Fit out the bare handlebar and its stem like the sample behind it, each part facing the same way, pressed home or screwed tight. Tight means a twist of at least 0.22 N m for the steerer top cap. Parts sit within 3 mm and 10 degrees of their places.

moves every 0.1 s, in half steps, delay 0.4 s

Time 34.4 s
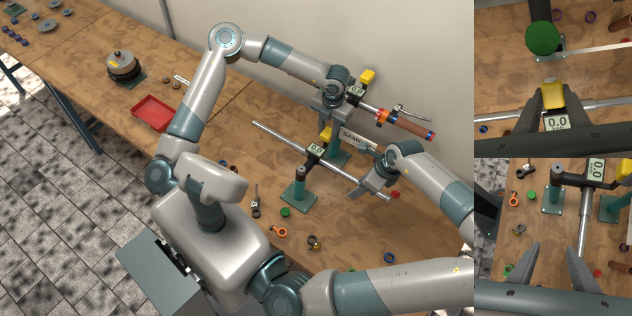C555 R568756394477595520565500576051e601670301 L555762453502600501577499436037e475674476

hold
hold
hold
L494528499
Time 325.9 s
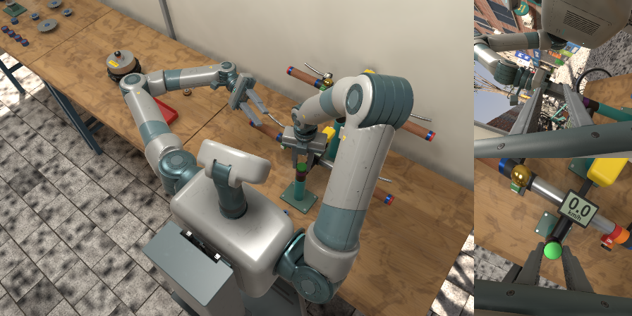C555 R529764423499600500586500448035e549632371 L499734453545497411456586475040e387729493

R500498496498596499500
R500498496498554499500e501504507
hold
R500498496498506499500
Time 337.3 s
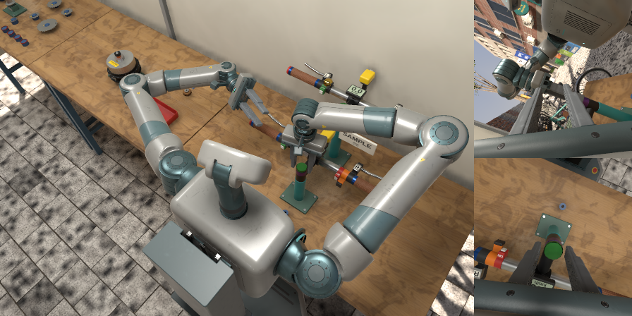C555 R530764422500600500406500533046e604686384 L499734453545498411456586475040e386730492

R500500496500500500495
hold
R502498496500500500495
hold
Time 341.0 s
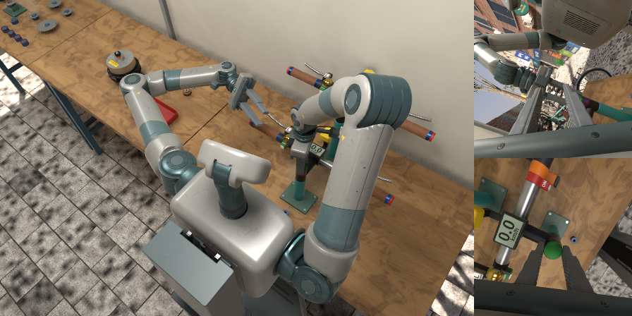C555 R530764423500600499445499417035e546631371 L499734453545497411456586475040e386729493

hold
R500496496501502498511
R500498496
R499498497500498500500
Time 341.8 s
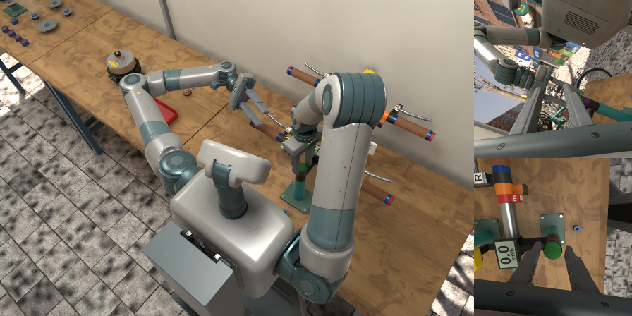C555 R529764422501600499420500440046e541630370 L499734453545498411456586475040e387729493

R501498498500368500500e599536509
R499498497502368501500
R499498497502368501500
R501500498499368502500
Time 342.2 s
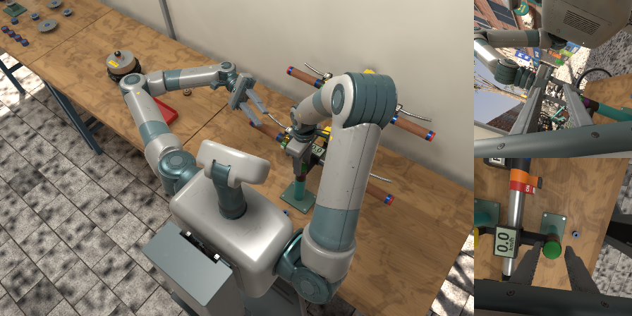C555 R529764422500600499455499411046e552633371 L499734453545497411456586475040e387729493

R501500498499368502500
R501500498499368502500
R501498498500368500500e573558516
R499498497500368500500
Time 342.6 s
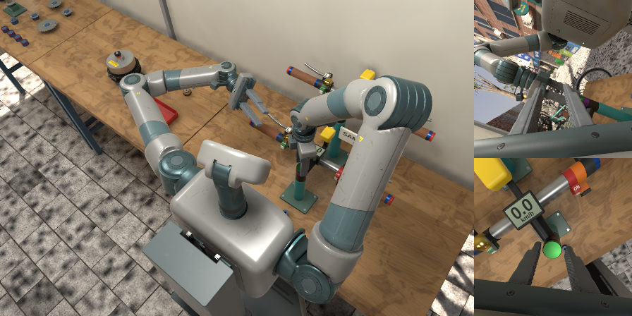C555 R529764422501600499532499405046e568640373 L499734453545498411456586475040e386729493

R500498496500368500500e560558515
R500498496499368502500
R502500496499368502500e553562514
R499500497499366502500
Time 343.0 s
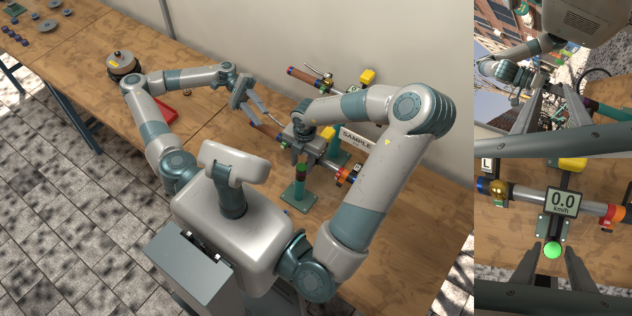C555 R530764423501600499590499456046e581650375 L499734453545498411456586475040e386729493

R499500497499366502500
R499498497499366502500e539558516
R500498496499368502500
R500498496499368502500
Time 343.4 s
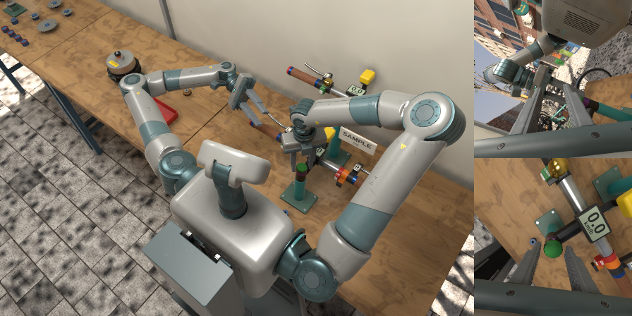C555 R530764422501600499595499532046e591660378 L499734453545498411456586475040e386730492

R500500496500368500500e528556515
R501500498500370500500
R501500498500402500500
R499498497500444500500
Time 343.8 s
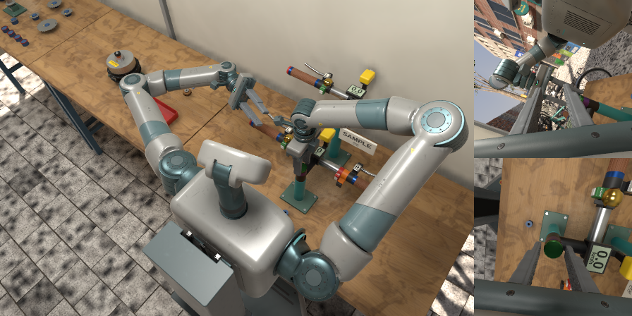C555 R529764422501600499544500590046e597670380 L499734453545498411456586475040e386729492

hold
R500498496500496500495
R500498496500500500500
hold
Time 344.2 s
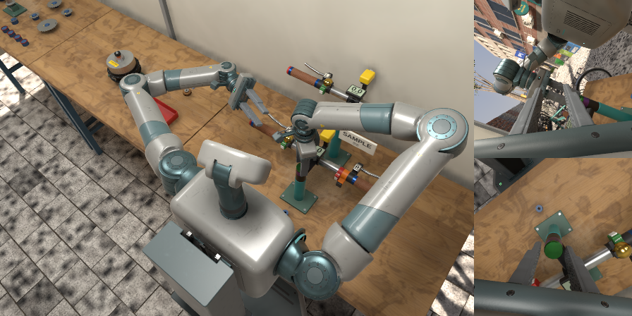C555 R530765423501600500477501597046e601677382 L499734453545498411456586475040e386730492

R501498498500500500495
hold
R501498494500500500495
hold
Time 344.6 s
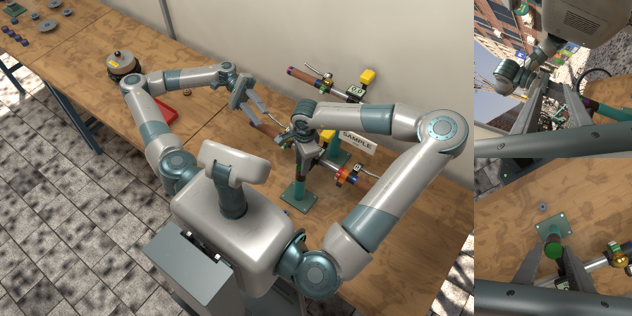C555 R529764422501600500472501596041e601678382 L499734453545498411456586475040e386729492

R501498494500500500495
R501498494500504500500
R501498494500534500500e492484498
R501498494500574500500
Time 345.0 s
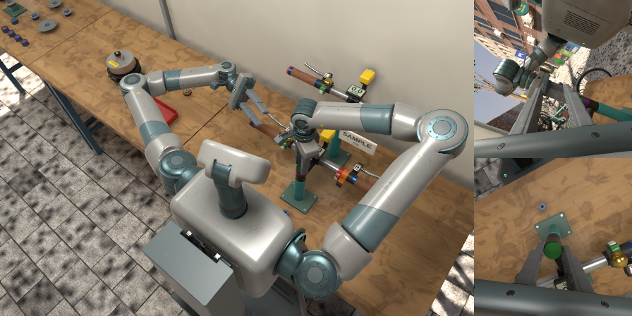C555 R529764423501600500472501596035e601678382 L499734453545497411456586475040e386729492

R501498494501606498500
R501498494501622498500e473452491
R501498494501626498500
R501498494501628498500e467448490
R501498494500628500500
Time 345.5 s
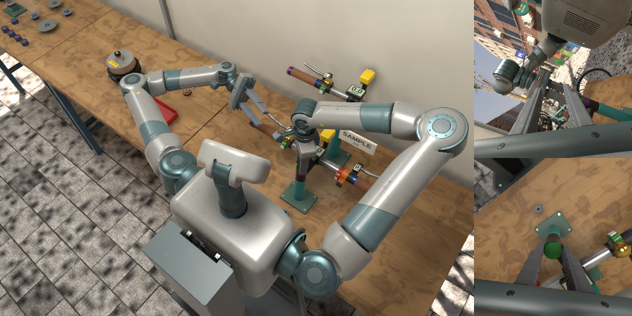C555 R529764423500600500505500600035e599674381 L499734453545497411456586475040e386729492

R501498494500628500504e461446489
R501498494501628498500
R501498494499628497500
R501498494499628497500e448446491
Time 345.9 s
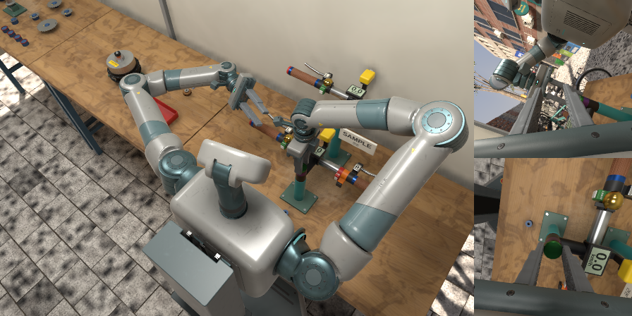C555 R529764423500600500571500570035e594665379 L499734453545497411456586475040e386729493

R501498494499628497500
R501498494501628498500
R501498494501628498500e432442492
R501498494501628498500
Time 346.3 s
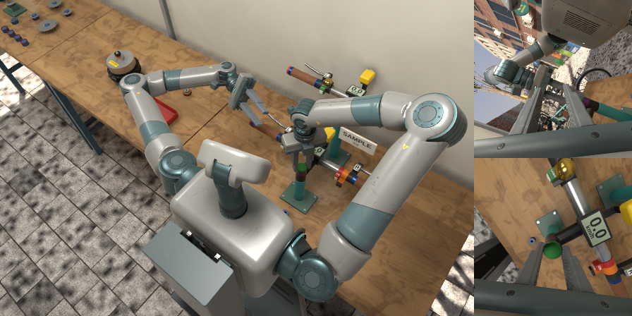C555 R529764423500600500600500503035e587656376 L499734453545497411456586475040e386729493

R501498494499628497500
R501498494499628497500
R501498494499626497500
R500498496499596497500
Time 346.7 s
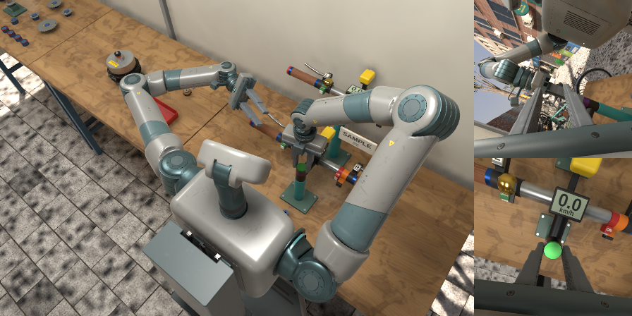C555 R529765423500600500575500434035e577646374 L499734453545497411456586475040e386729492

hold
R503498495500524500500
R503498495
hold
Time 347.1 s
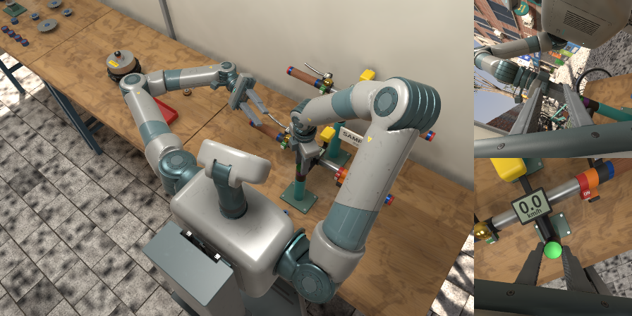C555 R529765423501600500516499401035e564638372 L499734453545497411456586475040e386729493

hold
R503498495500506500510
R503498495500504500509
hold
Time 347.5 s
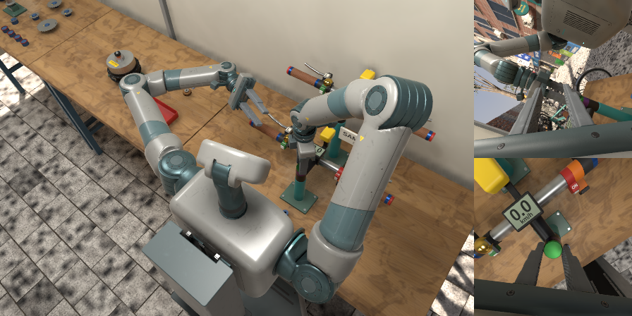C555 R529765423500600500507500400035e563637372 L499734453545497411456586475040e387729493

hold
R498490499
R499468497
R499444497
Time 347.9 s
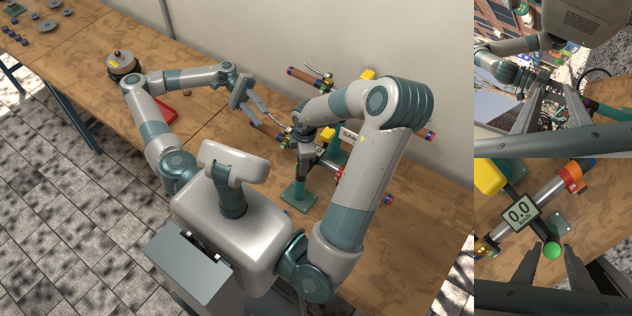C555 R530764422500600500506500400044e563637372 L499734453545498411456586475040e387729493

R500428496
R510430489500494500500
R533450472500482500500
R557472455500470500500
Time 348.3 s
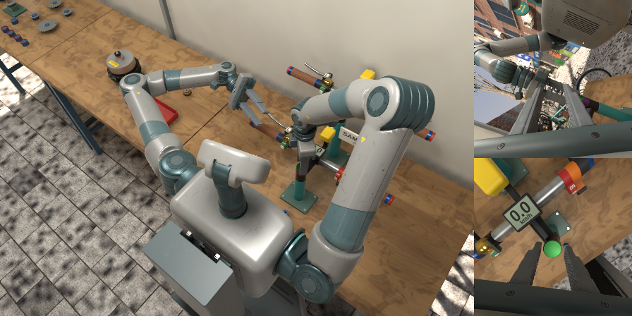C555 R529760423500600499505499400044e564636369 L499734453545497411456586475040e386729493

R573492443500460500500
R580504438498456499500
R581510436498454499500
R580512438498454499500
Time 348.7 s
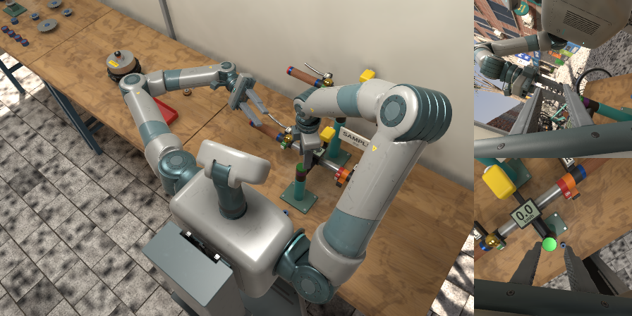C555 R534751419500600500514500401044e570634360 L499734453545497411456586475040e386729493

R577512439500454500500e596550433
R577514439500454500500e602564429
R577514439500456500500e594566427
R575514442500460500500
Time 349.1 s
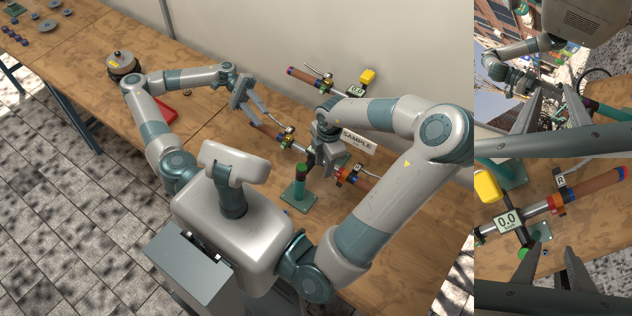C555 R548752409500600499540499408044e586639349 L499734453545498411456586475040e386729492

R568512448498464499500
R554510456499470497500
R541508465499478497500e538538457
R528506476500486500500e531534471
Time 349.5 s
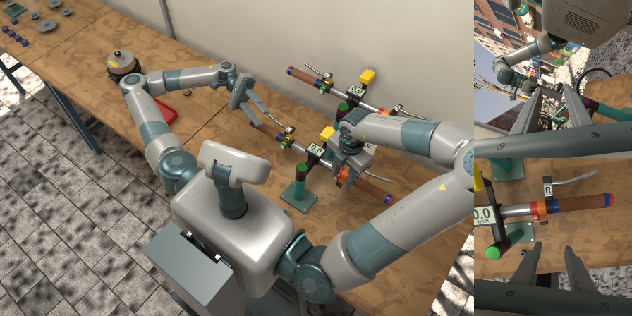C555 R561755399500600500562500422044e602649335 L499734453545498411455586475040e386729492

R516502486e522524484
hold
hold
hold
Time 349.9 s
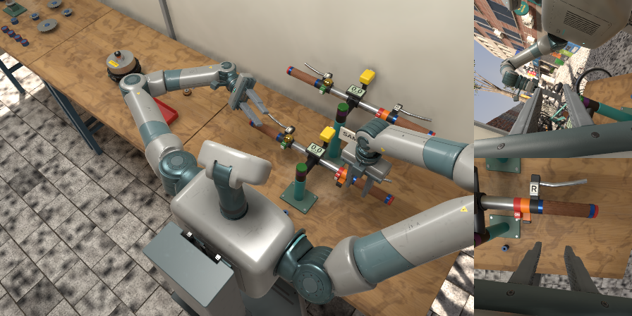C555 R569756394501600500573499432044e609656327 L499734453545498411456586475040e386730492

hold
hold
hold
hold
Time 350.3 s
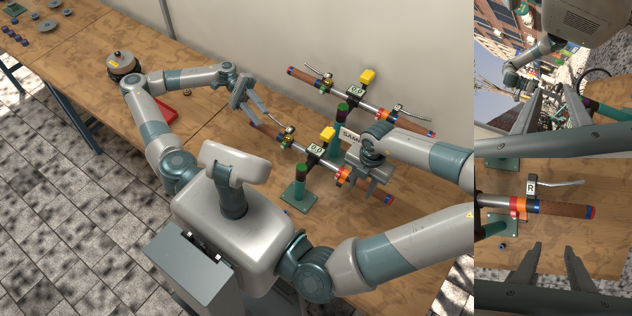C555 R570757393500600499574499433044e611657326 L499734453545498411456586475040e386729492

hold
hold
hold
hold
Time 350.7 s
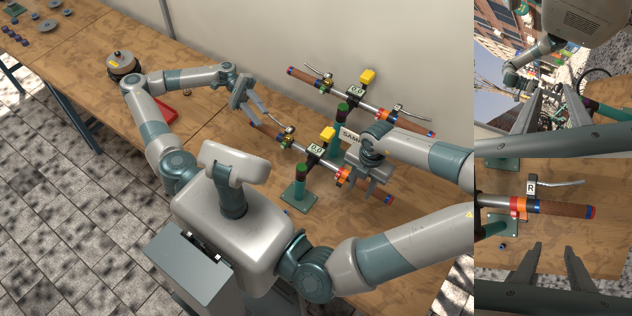C555 R570756393500600499574499433044e611657326 L499734453545498411456586475040e386729492

hold
hold
hold
hold
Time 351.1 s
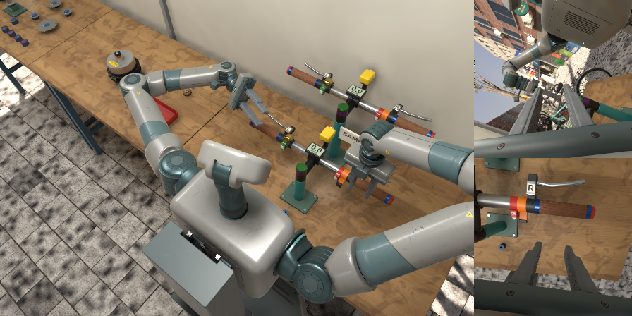C555 R570756393500600499574499433044e611657326 L499734453545498411456586475040e386729492

done
